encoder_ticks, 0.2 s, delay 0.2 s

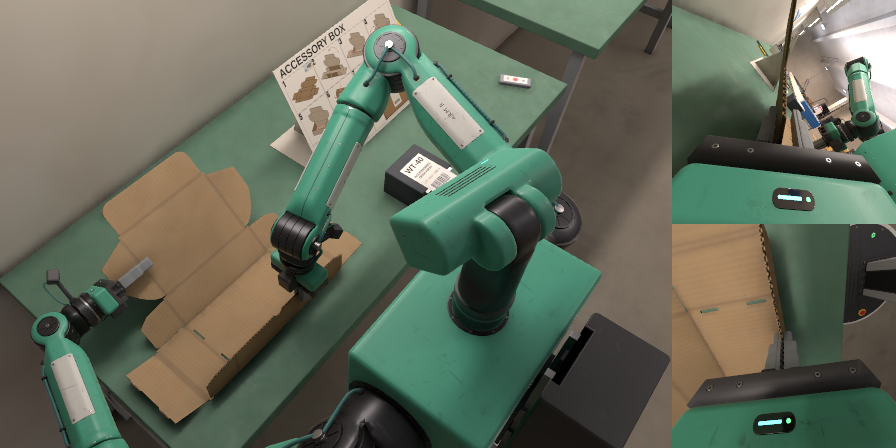R joints 106 17 -119 121 -90 63 10, 416 -25 909, 1 -1 -100, -100 0 -1, 3. L joints 47 34 -44 68 142 -72 -45, 683 153 969, -2 -100 1, -71 2 70, 21. Torso joints 637. Base. Camera -56 426 2017, 38 -46 -80, -77 -64 0
3249,2240,698,3423,1030,2761,2166,3,2580,2437,1545,2818,3661,1226,1540,21,637,0,0,2048

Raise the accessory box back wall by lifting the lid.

3248,2242,698,3424,1027,2758,2162,0,2580,2437,1545,2818,3662,1225,1541,0,637,0,0,2048
